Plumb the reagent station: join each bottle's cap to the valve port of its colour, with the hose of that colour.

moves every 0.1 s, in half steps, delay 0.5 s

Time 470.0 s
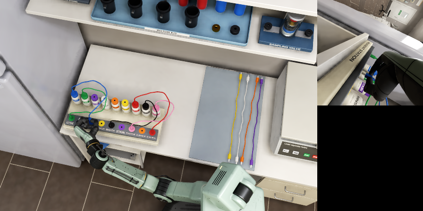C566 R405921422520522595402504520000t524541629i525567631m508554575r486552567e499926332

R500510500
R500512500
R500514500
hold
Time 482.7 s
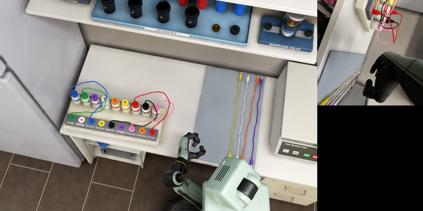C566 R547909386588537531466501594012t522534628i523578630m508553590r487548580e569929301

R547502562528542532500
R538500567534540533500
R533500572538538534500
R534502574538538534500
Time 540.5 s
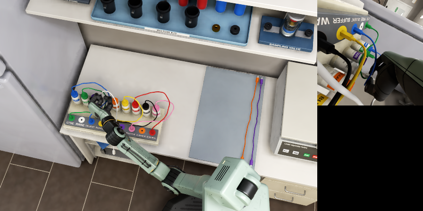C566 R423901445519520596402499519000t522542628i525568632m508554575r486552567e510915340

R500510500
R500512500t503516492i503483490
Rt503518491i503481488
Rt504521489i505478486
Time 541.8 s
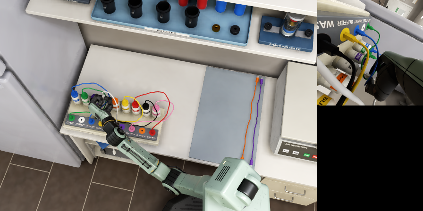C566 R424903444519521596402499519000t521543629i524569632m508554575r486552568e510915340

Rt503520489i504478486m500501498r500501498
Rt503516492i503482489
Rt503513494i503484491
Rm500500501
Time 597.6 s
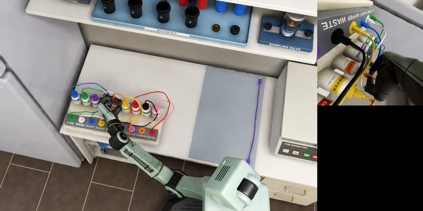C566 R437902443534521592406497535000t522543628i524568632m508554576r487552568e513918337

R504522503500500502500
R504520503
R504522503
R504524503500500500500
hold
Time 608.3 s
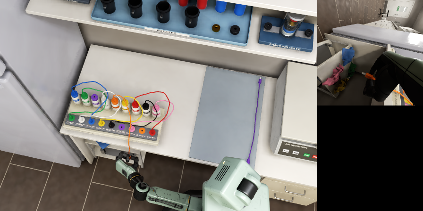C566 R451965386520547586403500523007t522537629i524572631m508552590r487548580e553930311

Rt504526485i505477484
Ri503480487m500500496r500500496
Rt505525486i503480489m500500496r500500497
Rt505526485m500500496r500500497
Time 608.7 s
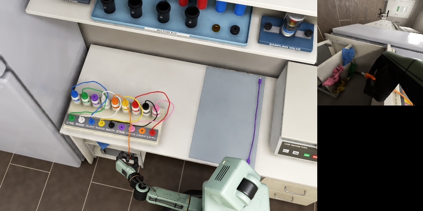C566 R451965386520547586403500523004t522538629i525569631m508552589r487548580e553930311

Ri504480489m500500496r500501497
Rm500500496r500501497
hold
Rm500500497r500501497
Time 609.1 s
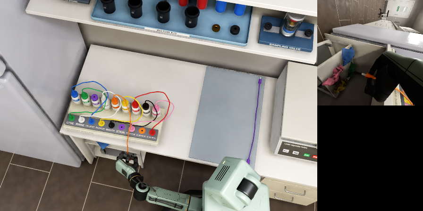C566 R451965386520547586403500523000t521540628i525566628m508552584r487548574e553930311

hold
Rt506526484m500501498r500501498
R500496498r500501498
R499490496
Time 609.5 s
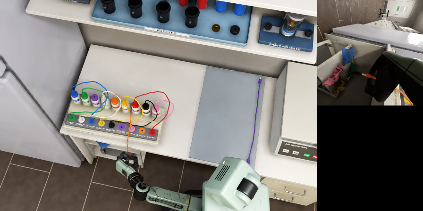C566 R451965386520547586403500523000t521540629i525566628m508552579r487549571e553930311

R499482494t506526483m500501499r500501499
R498472491
R498472491
R497478493
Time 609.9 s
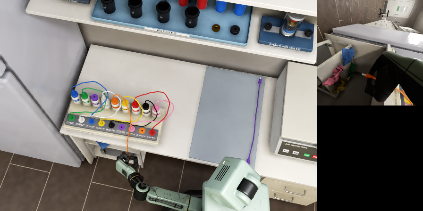C566 R451964386520547586403500523000t521540629i525566628m508553577r487551568e553930311

R499486496
hold
hold
hold
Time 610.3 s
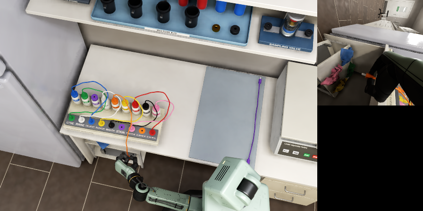C566 R451959384520547586403500523000t521541628i525566628m508554576r487551567e553930311

R502486498
R505470495504502501500
R508444491508504502500
R510422490512506502500t507526483i504480489
R516408493514508503500
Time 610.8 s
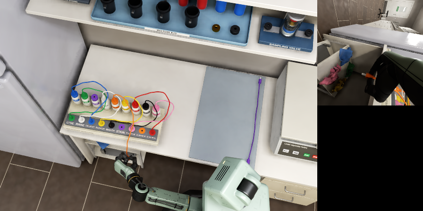C566 R451957384520547586403500523000t521541628i525566628m508554576r487551567e553930311

R521402498514508501500
R526400511514508501500
R528404522516508503500
R531406529516508503500
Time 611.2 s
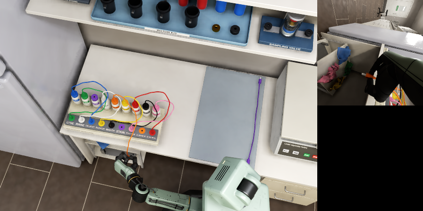C566 R452948382521544587403498525000t521541628i525566628m508554576r487551567e553930311

R534406533516508501500
R534416535514508501500
R529432538512506502500
R524456541510504502500
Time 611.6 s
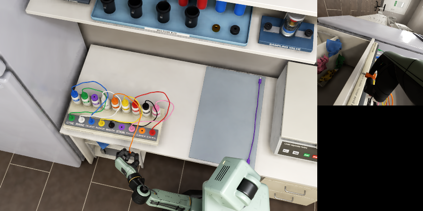C566 R457926383525535590405494529000t523541628i525566629m508554576r487551567e553930311

R518480542
R512496535504502499500
R506502524
R502504511
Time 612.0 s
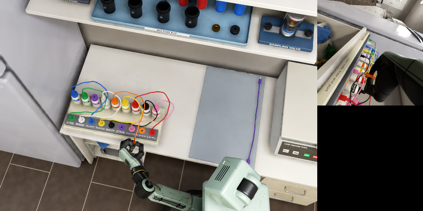C566 R465907391530526592406489534000t523541628i525566629m508554576r487551567e551930311

hold
hold
hold
R500512500
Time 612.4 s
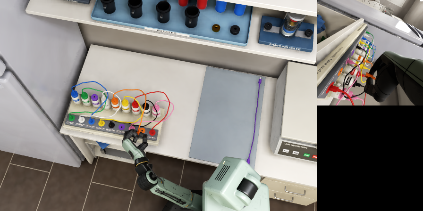C566 R468902399531523592407487535000t523541628i525566629m508554576r487551567e550930312

R500526500499500496500
R500542500499500494500
R500556502500500492500
R500556508500500492500
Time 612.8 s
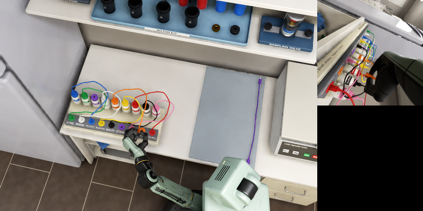C566 R468903400531523592407487535000t523541628i525566629m508554576r487551567e550930312

R503548517
R505534525498500498500
R508520532t505526482i504480490
R508508534
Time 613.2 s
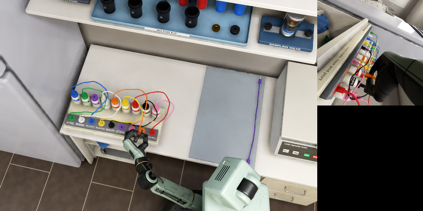C566 R468912400532522592407491535000t523541628i525566629m508554576r487551567e553930311

R506504532
R506500522i504479487
R504500513t502527485i506473481
hold
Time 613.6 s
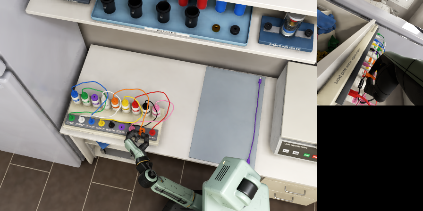C566 R469919405533521592407494535000t523541628i525567629m508554576r487551567e554930311

hold
hold
hold
hold
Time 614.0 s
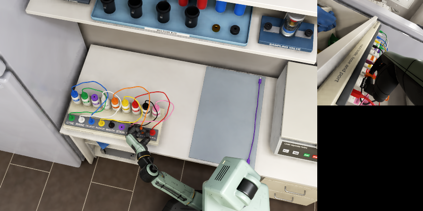C566 R470920411533522592407494535000t524542628i525568631m508554576r487551567e554930311

hold
hold
R498502500503500505500
R496504497505498507500
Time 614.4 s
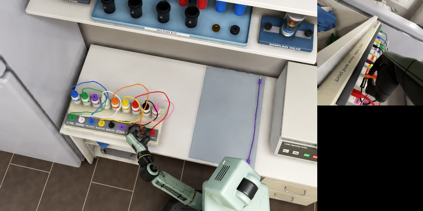C566 R470920411533521592407494535000t519540629i525565630m508554576r487551567e554930311

R495508495505498507500
R496512497505500507500
R500512498503500505500
R504510499502500502500
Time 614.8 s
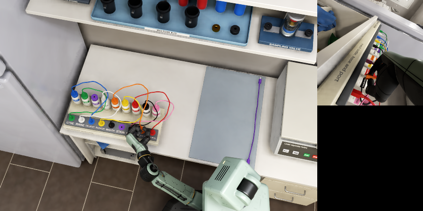C566 R470920411533521592407492535000t518540629i525565630m508554576r487551567e554930311

R506512499
R506512499
hold
hold
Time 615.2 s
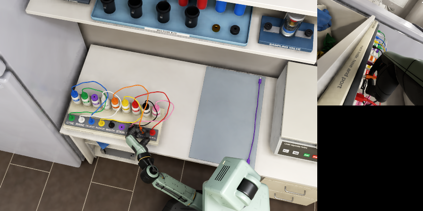C566 R469922410531520593407487534000t518540629i525565630m508554576r487551567e556930310

hold
hold
R504508501
R504502501
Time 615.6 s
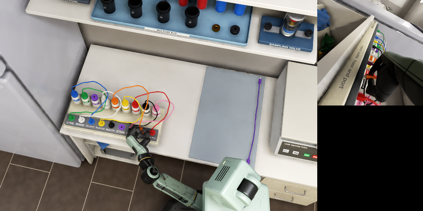C566 R470922410531520593407485534000t517541629i525565630m508554576r487551567e556930310

R504498501
R504494501
R502494500
R500496500
hold
R500498500
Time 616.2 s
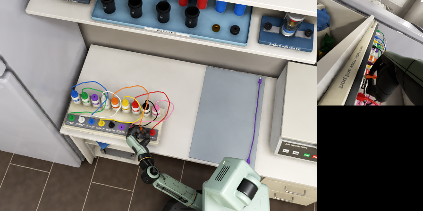C566 R470922410531520593407486534000t518541629i525565630m508554576r487551567e556930310

hold
hold
R498500502
R496500501
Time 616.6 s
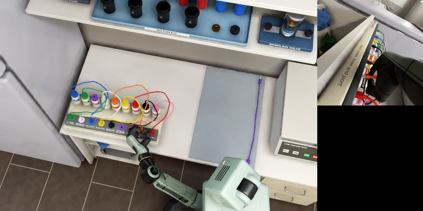C566 R470921410531520593407486534000t518540629i525565630m508554576r487551567e556930310

R495502503
R493506503500502500500
R496508501
R500510500498500500500
R504510499
R506510499
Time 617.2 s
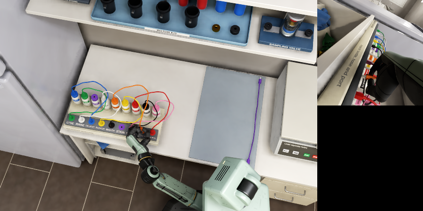C566 R470921410531520593407486534000t518540629i525565630m508554576r487551567e555930310

R509510498
R509512498
hold
hold
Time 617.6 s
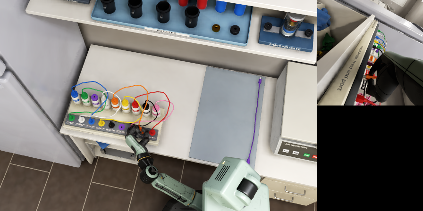C566 R469922410532520593407486535000t518541629i525565630m508554576r487551567e555930310

hold
hold
R506510499
R506506499
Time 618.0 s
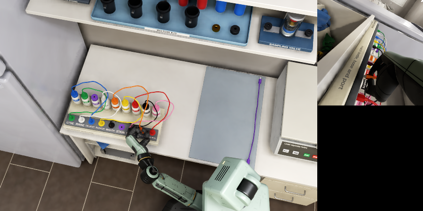C566 R470922410531520593407486535000t518541629i525565630m508554576r487551567e556930310

R506502501
R506498501
R504496499
R502494498
hold
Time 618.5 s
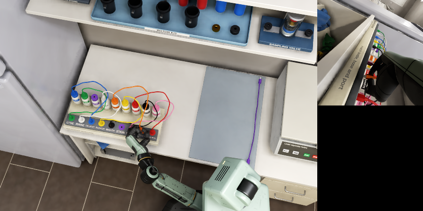C566 R470922410532520593407486535000t518541629i525565630m508554576r487551567e556930310

hold
hold
R500500502
R497500504
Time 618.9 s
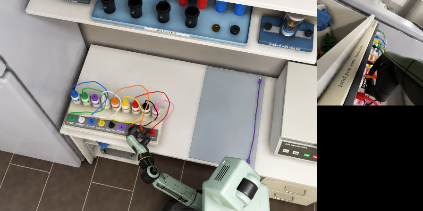C566 R470921410532520593407487535000t519540629i525565630m508554576r487551567e556930310

R495502503502500500500
R493504505
R495506503
R500510500
R502512498t507529482i505476484
